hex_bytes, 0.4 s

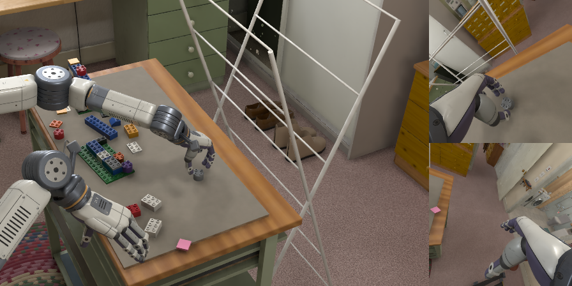R -165 919 858, 0 100 0, 100 0 -9, 96, tips 15 -12 123, 21 106 124, 4 106 125, -13 107 122, -28 104 102. L -3 1161 1398, 0 100 0, -77 0 -64, 41, tips 15 -18 124, 24 -74 125, 6 -74 125, -10 -40 66, -21 -39 59. Base. Camera 1214, 2 61 79, 100 -4 0

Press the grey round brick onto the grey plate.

8008008008008008000008008008008008008008008008008008008008008008007FB7FC8B4800800800928800800800800800800800800800800800800800800800800800800
